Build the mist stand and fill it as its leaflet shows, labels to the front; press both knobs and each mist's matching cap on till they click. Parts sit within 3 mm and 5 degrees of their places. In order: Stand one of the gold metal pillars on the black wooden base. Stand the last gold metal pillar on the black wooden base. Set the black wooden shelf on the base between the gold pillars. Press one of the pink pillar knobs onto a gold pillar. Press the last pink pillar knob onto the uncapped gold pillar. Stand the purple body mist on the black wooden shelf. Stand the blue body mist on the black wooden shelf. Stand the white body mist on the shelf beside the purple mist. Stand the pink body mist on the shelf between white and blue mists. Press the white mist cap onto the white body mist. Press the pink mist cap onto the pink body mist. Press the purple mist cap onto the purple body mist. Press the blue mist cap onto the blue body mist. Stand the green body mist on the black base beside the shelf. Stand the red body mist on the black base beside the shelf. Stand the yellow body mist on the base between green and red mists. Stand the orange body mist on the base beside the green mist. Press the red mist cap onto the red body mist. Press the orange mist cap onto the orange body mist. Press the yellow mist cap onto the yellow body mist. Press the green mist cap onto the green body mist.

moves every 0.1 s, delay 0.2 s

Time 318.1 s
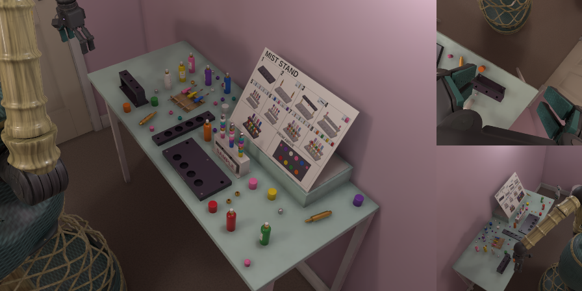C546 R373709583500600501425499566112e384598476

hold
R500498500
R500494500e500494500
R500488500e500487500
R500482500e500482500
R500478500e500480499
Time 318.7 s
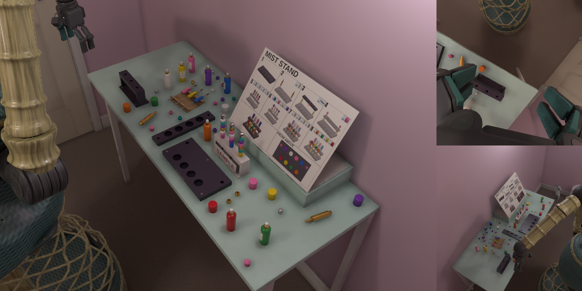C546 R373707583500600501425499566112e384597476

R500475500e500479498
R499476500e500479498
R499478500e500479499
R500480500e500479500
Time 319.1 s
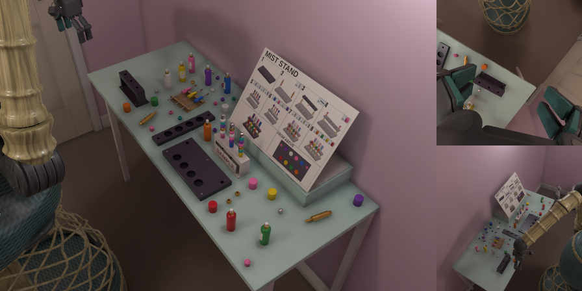C546 R373697583500600501425499566112e384588476

R500480500e500479500
R500479500e500479500
R500479500e500479500
R500479500e500479500
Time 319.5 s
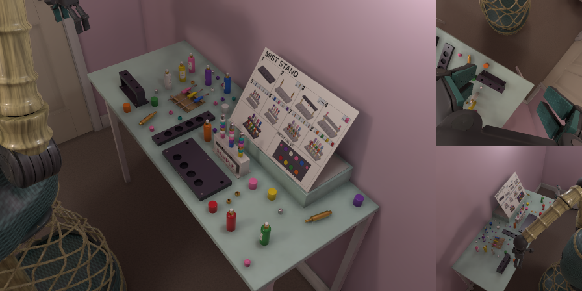C546 R373688583500600501425499566112e384579476

R500480500e500479500
R500481500e500480501
R500480500e500480500
R500481500e500480500
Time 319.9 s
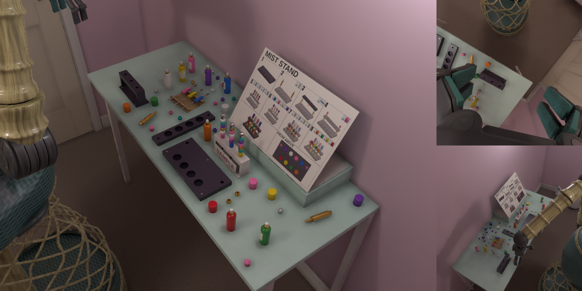C546 R373679583500600501425499566112e384570476

R500480500e500480500
R500480500e500480500
R499483500e500481501
R499489500e500483503
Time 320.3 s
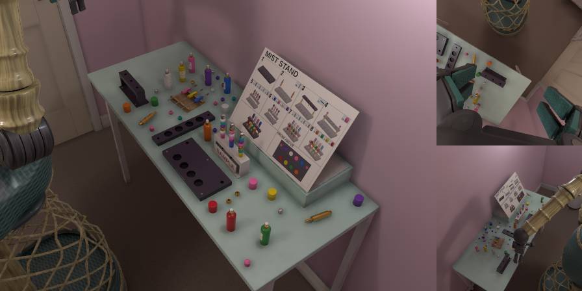C546 R373670583500600501425499566112e384561476

R500495500e500490502
hold
hold
hold
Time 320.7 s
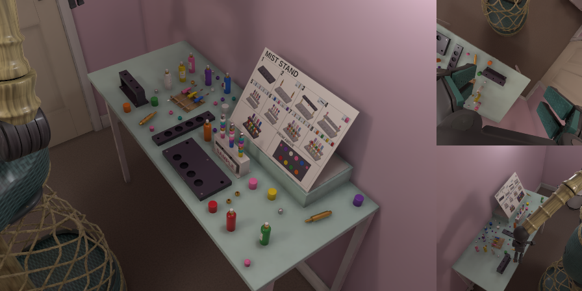C546 R373666583500600501425499566112e384554477

hold
hold
B505500492
B515500477
R503500501 B526499460
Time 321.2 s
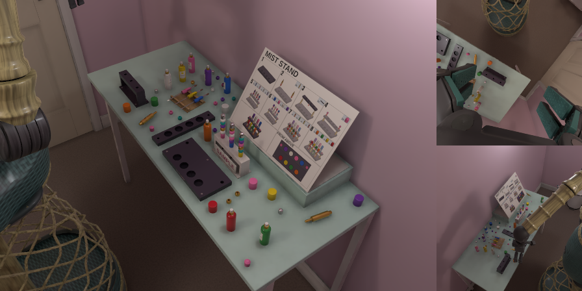C546 R373666583500600501425499566112e384554476

B535498447
B538498441
B537498443
R498499498 B533498451
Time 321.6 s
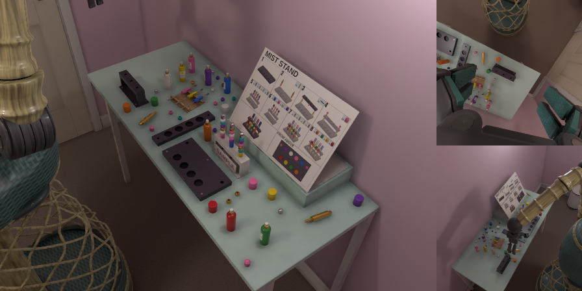C546 R394666584500600501433499574112e393554477

B524499464
B512500483
hold
R495498500
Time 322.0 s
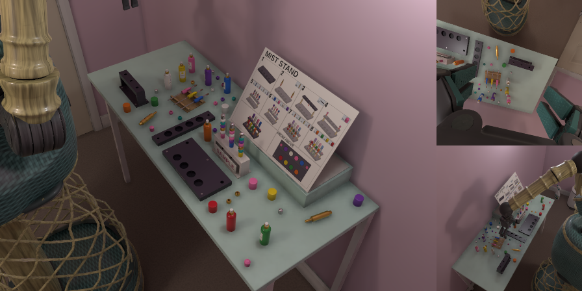C546 R422666582499600501444499583112e405554476

hold
hold
hold
hold
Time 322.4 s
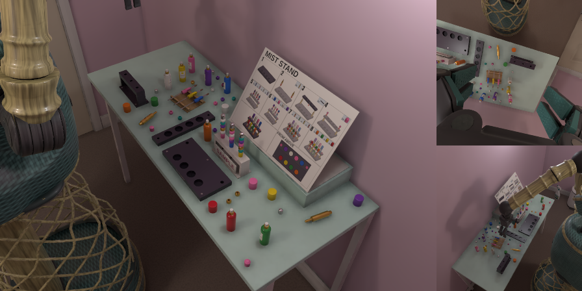C546 R423666582500600501445499583112e405554476

hold
hold
hold
R514500492498498504494e534504493
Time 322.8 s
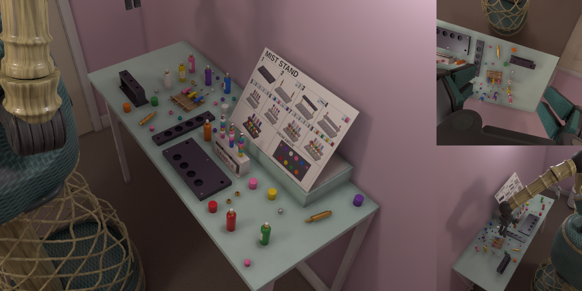C546 R423666582500600501445499583112e405554476

R526501484495497508479e567511488
R528510485490495514500e576520500
R518520489486492518485e568529518
R508534495484491519500
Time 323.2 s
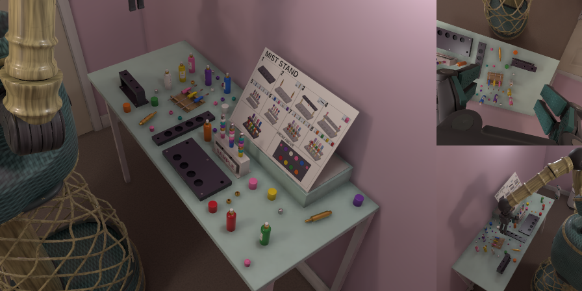C546 R428666579494600497443499582094e419556473

R504546497485492517490
R505552495486493514500
R505553495488494512493
R502552497490495510500e531540534
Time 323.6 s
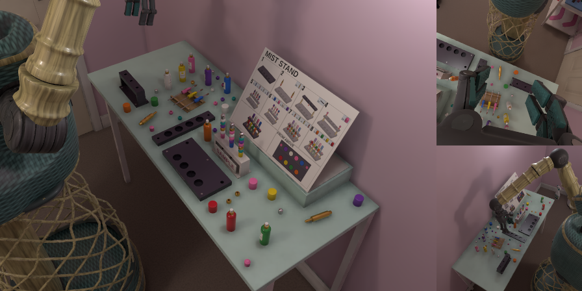C546 R434680575470592474434499575070e446570484

R501552498491496508495
R501551498492496507500
R501552498493496507495
R501552498493496507500
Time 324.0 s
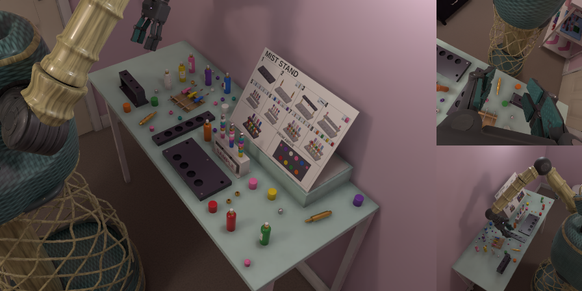C546 R436703574459580457428500569057e459588500

R501552499493497506495e517545528
R500552499494497505500e514546527
R500552499494497505496e511546526
R499552499494497505500e508548526
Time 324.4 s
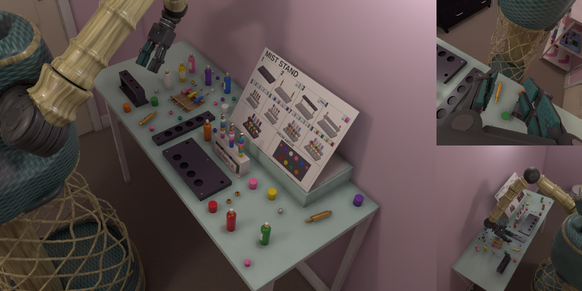C546 R436726573453570446424500565046e467607514

R500550500494497504500e506547524
R500543499495498503497e504541519
R500533499497499502500e502531514
R499518499499499501500e501517507
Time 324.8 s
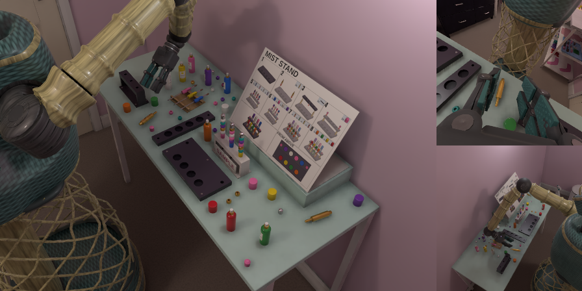C546 R437749573451560437421500561042e471629525

hold
R499500500
hold
R499502499500500500496
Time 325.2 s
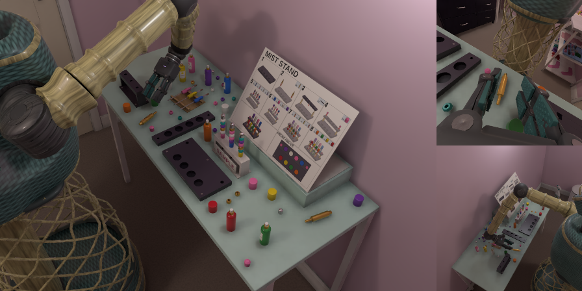C546 R437759572450557435420500560039e472638529

R497511492
R494521484500501500496
R493525483
R494524487
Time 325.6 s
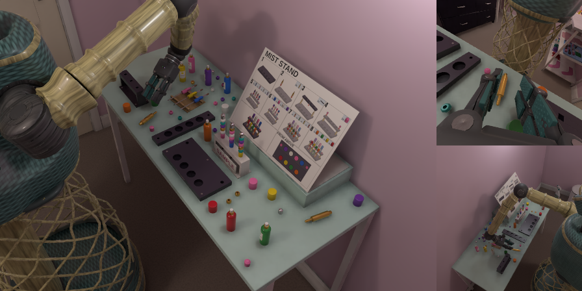C546 R436761571450557435420500560035e472638529

R495521491
R496517495
R498509498
R500503500500500500503
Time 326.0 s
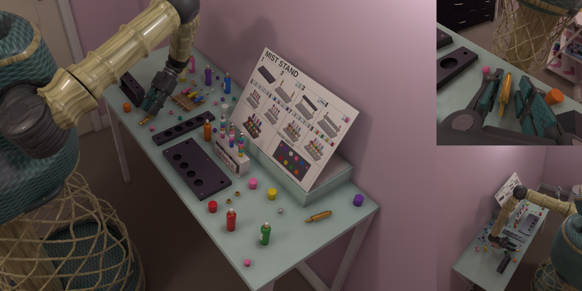C546 R433771565450557435421500561032e473644530

R500500500
R500500500500500500466
hold
hold
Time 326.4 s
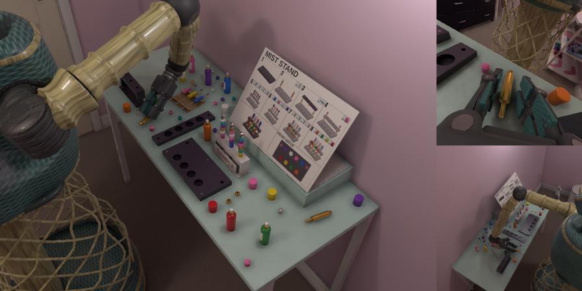C546 R433774565450557435421500561035e473645531

hold
hold
hold
hold
hold
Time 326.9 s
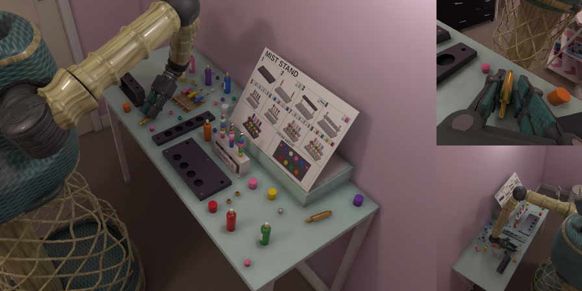C546 R433774565450557435421500561016e473645531

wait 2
R500486499503499498500e500483494
R502473498507497495500e496463489
R507470492513493491500e492448484
R512474485517490489500
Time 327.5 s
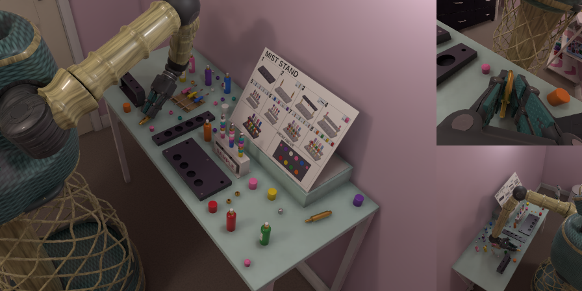C546 R433772564451558435420500561016e473643530

R519478477519490488500
R525481469520490489500
R529485464519490491500
R530488461517491492500e499456458
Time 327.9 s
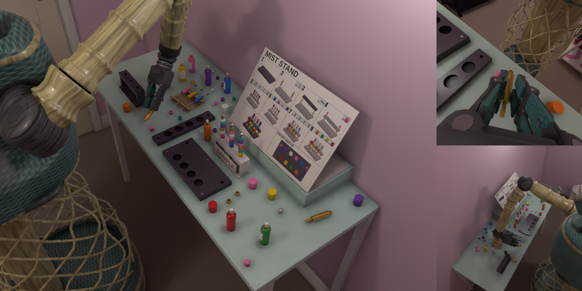C546 R438760558469579447413500550016e469618520

R531491460514492493500e500463459
R530493461513493494500e500469461
R530495461512494495500e501474462
R530496461512494495500e501477463
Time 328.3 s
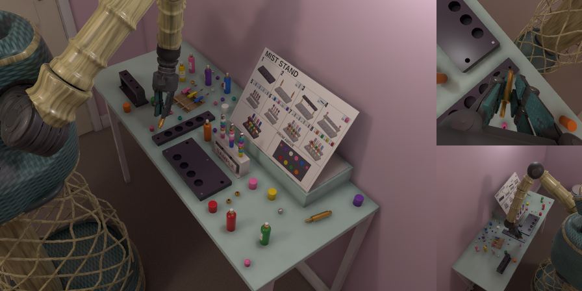C546 R451755541486593467407499537016e469598502

R531498460511494496500e502480463
R531499460510495497500e502484465
R531499460509495497500e503487466
R530499460509495497500e504489465
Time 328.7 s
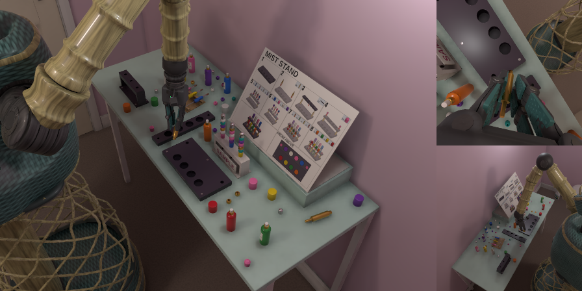C546 R464754524495599485404499528016e470587484

R530500460509496497500e505491464
R531500460509496497500
R530500460510495497500
R530500461511495498500
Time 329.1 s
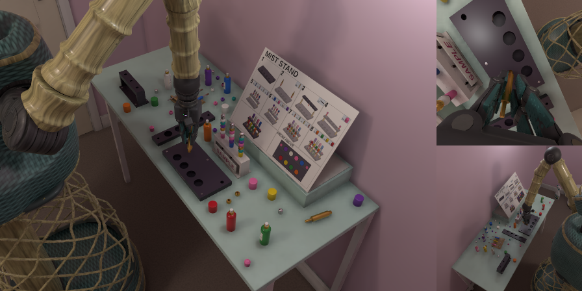C546 R478754506499600499402499521016e473583467

R527500464511495498500
R525500467511495498500e511507441
R521501472510495498500e510512436
R516501479509496498500e509516434
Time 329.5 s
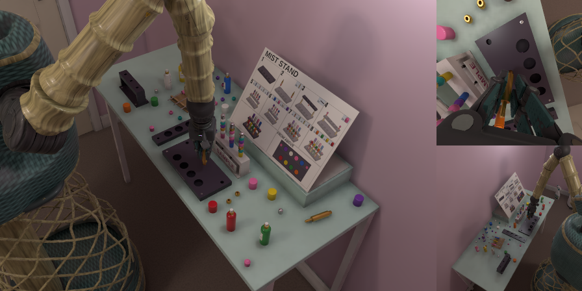C546 R490754489501599516401499514016e478583443

R513501483508496499500e507521433
R512500485508496499500e504525429
R511501485509496500500e501533423
R510501487509496500500e497537425
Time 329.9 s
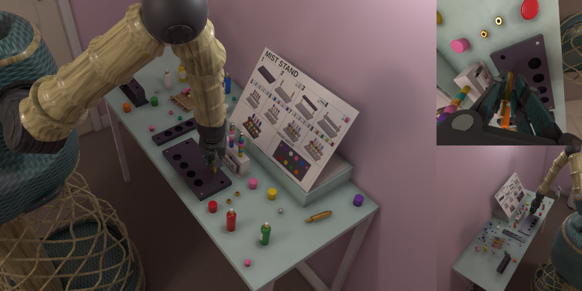C546 R498755479502595531400500507016e482591413

R509501489508496500500e494543427
R508502490508496500500e491546432
R506504492510496500500e488552433
R503507495511495500500e487559437
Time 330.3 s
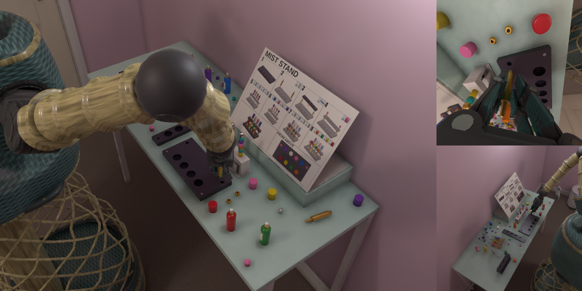C546 R502755473500590543400500500016e481607379

R502508497509496500500e490550455
R501504500505498500500e495525480
hold
hold
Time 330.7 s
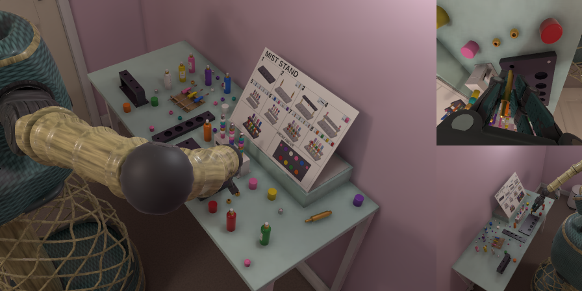C546 R505758470496583556400500493016e476630354

hold
hold
R499500501
R500500501
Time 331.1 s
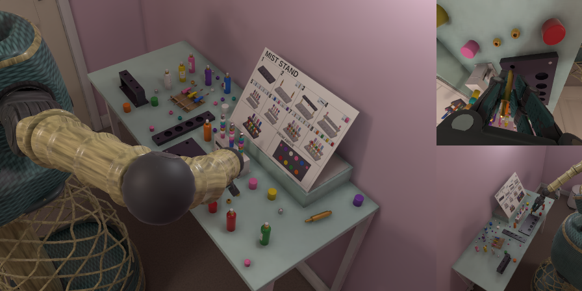C546 R504758470496582557400500493016e476631353

R500500500
hold
hold
hold
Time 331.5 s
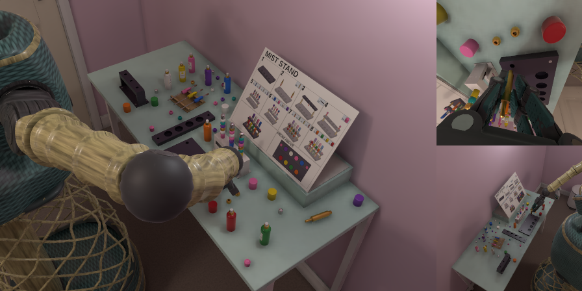C546 R504758471496582557400500493016e476631353

R499501501
R500504499
R500505499
R499505500
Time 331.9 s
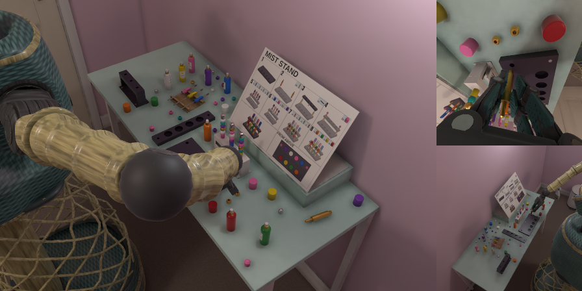C546 R504758471496582557400500493016e476631353

R499505501
R499505501
R499505500
R500505500
